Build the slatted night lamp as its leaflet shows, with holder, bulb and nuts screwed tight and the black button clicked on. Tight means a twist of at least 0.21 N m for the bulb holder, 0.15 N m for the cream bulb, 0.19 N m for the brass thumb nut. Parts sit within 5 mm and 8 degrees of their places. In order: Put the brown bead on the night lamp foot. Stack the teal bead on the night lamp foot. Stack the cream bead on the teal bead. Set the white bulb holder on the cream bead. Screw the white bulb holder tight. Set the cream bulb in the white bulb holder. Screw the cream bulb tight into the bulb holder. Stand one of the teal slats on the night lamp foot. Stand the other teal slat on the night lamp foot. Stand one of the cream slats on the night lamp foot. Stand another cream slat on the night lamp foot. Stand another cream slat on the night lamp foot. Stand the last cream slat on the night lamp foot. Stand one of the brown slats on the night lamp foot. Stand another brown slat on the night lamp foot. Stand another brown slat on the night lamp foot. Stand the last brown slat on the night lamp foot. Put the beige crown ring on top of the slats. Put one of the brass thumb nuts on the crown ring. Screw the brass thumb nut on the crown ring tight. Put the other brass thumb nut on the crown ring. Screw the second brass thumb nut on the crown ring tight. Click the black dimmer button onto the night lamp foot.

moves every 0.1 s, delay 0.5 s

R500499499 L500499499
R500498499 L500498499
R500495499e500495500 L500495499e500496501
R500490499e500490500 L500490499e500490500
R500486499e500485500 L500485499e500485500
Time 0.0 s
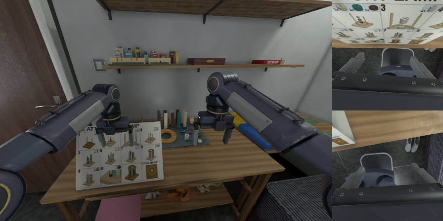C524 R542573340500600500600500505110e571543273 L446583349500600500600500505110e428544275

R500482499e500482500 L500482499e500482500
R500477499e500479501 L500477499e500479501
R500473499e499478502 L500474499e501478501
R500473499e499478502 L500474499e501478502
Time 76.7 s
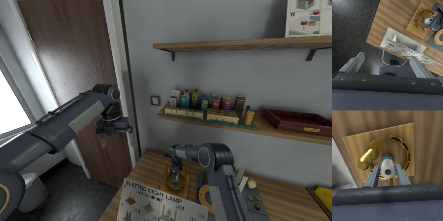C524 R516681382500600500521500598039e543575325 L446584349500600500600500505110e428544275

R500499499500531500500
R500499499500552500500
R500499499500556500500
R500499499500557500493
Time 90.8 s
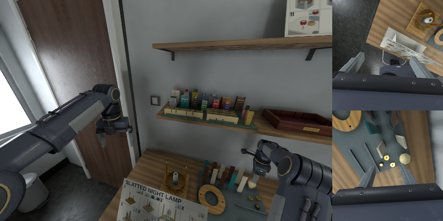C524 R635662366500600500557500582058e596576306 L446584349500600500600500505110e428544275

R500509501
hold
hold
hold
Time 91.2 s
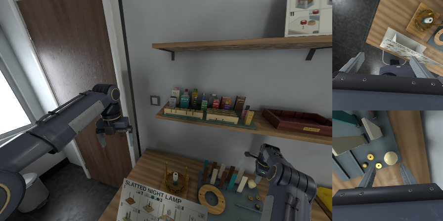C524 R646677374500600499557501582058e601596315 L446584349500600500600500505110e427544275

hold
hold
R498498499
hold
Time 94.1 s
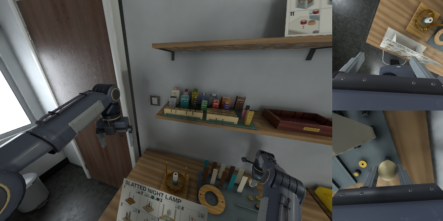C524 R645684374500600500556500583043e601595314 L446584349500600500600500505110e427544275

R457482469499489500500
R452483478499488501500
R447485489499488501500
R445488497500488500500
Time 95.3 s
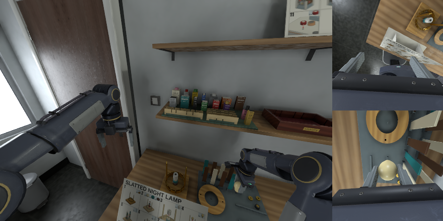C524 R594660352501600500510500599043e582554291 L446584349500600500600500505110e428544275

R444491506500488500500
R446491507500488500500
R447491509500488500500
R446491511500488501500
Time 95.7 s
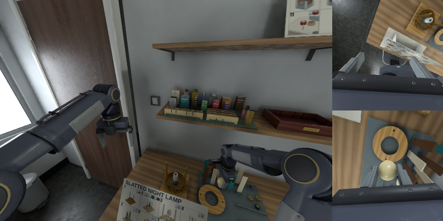C524 R572656356500600500493500600043e577552292 L446584349500600500600500505110e428544275

R447493514500488501500
R448496519500488500500
R455503527501488500500
R463510533501489500500
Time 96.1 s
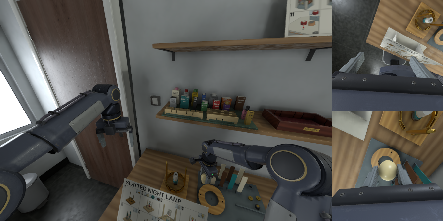C524 R548652359500600500475500597043e570552297 L446584349500600500600500505110e428544275

R473518535500490501500
R481524532500490501500
R491525520501493500500
R497523509501496500500
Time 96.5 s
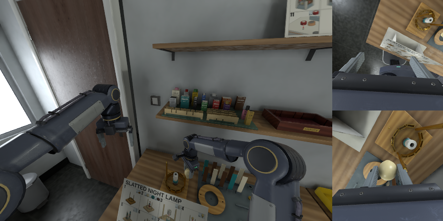C524 R526650367500600499458501591043e560557308 L446584349500600500600500505110e428544275

R501514502
hold
R501500499501500500500
hold
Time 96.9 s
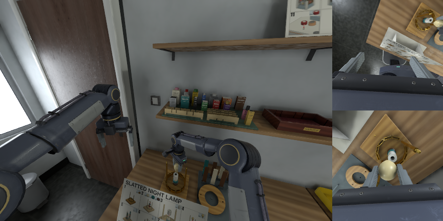C524 R515658380500600499445501584043e553569320 L446584349500600500600500505110e428544275

hold
hold
hold
R501499499
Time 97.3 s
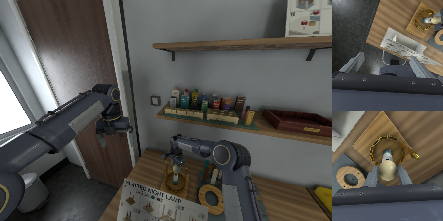C524 R515663382500600500443500582043e552570322 L446584349500600500600500505110e428544275

R502500499
hold
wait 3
R499501498
R499502498
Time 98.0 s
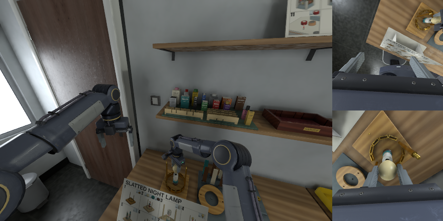C524 R515664382500600500443500582043e553570322 L446584349500600500600500505110e428544275

R500503499
R500504499
R501504499
R501504499
R500504499
R500504499
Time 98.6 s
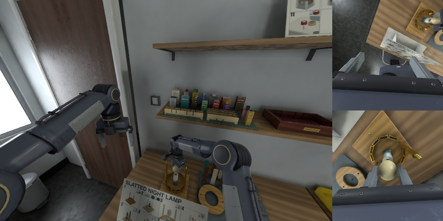C524 R515664382500600500443500582043e552571322 L446584349500600500600500505110e428544275

R500503499
R500502499
R500502499
R500499499
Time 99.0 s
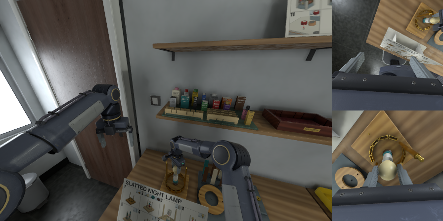C524 R515666382500600500443500582043e552571322 L446584349500600500600500505110e428544275

hold
hold
hold
hold
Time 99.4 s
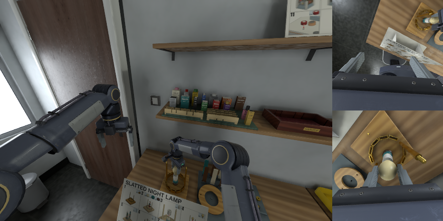C524 R515667382500600500443500582043e552572323 L446584349500600500600500505110e428544275

hold
R500500499500523500500
R500500499500546501500
R500500499500556501500
R500500498500557500500
R500501498500558500500
R500501498500557500500
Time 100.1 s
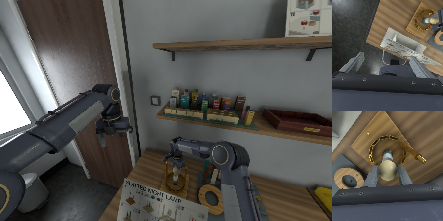C524 R515667382500600500453500588043e551571323 L446584349500600500600500505110e428544275

R500501498500557500500
R500500497500556500500
R500500497499557500500
R500500497499555500500
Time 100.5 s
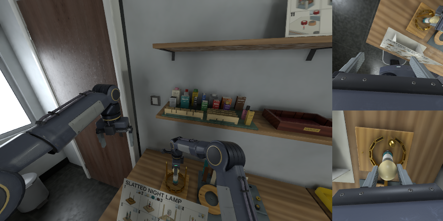C524 R515668382500600500534500594043e545569321 L446584349500600500600500505110e428544275

R499500497499542500500
R499500497499528500500
R499500496499520500500
R499500496500518500500
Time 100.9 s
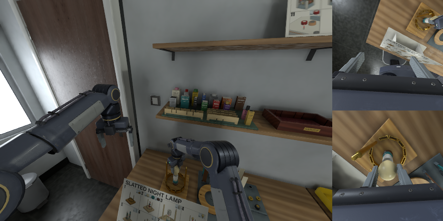C524 R515668382500600501592500538043e539568319 L446584349500600500600500505110e428544275

R499500496500518500500
R498500497499519500500
R498500497499519501500
R498500497499519501500
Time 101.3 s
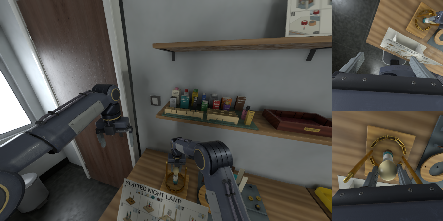C524 R515668382500600501600500490043e535567318 L446584349500600500600500505110e428544275

R498500497499518500500
R498500497500519500500
R498500497500518501500
R498500497499521501500
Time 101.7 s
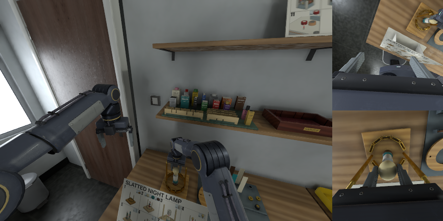C524 R516668382500600501593500463043e532567317 L446584349500600500600500505110e428544275

R498500497499534501500
R498500497500548500514
R498500497500555500508
R497500498500549501500
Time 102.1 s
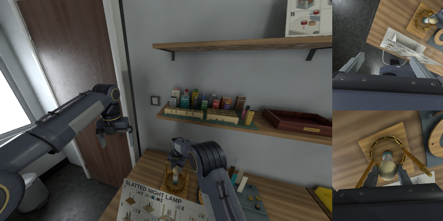C524 R516668382500600501579500439043e530567316 L446584349500600500600500505110e428544275

R497500498500510501500
R497500498500471501500
R498500498500461501500
R498500498500471500500e505501503
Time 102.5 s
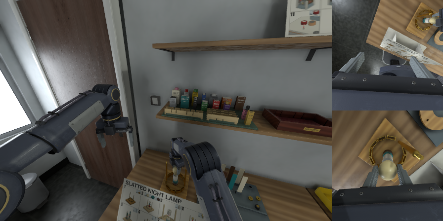C524 R516668382501600500519500402043e524568315 L446584349500600500600500505110e428544275

R500500499500479500500
R500499499500480500500
R502499500500481500500
R501499499500478500500
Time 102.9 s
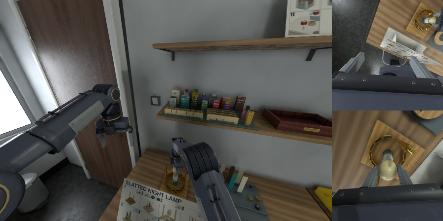C524 R515668382500600500541500409051e525568315 L446584349500600500600500505110e428544275

R500499499500466500500
R500499499500454500500
R501499499500460500500
R501500499500473500500
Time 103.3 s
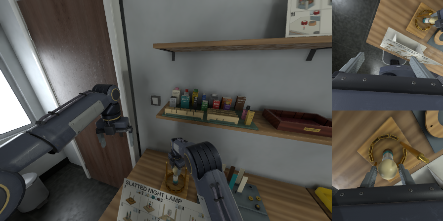C524 R515668382500600500566500425051e527567316 L446584349500600500600500505110e428544275

R500500499500480500500
R500499499500481500500
R501499499500481500500
R501499499500479500500
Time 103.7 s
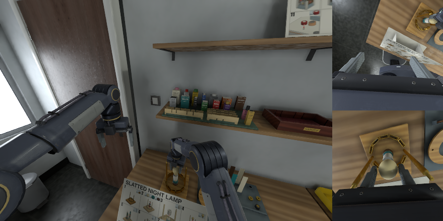C524 R515668382500600500595500470051e532567317 L446584349500600500600500505110e428544275

R501500499500466500500
R500499499500452500500
R500499499500445500500
R500499499500444500500
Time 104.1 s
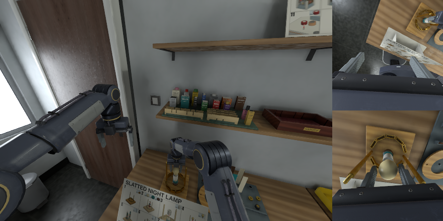C524 R515668382500600500600500499051e535567318 L446584349500600500600500505110e428544275

R500499499500444500500
R500499499500443500500
R501499499500443500500
R501500499500442500500
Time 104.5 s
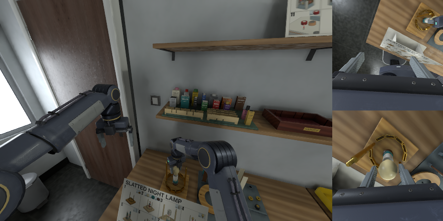C524 R515668382500600500581500559051e541568320 L446584349500600500600500505110e428544275

R500500499500443500500
R500500499500443500488
R500499499500443500500
R501499499500447500500
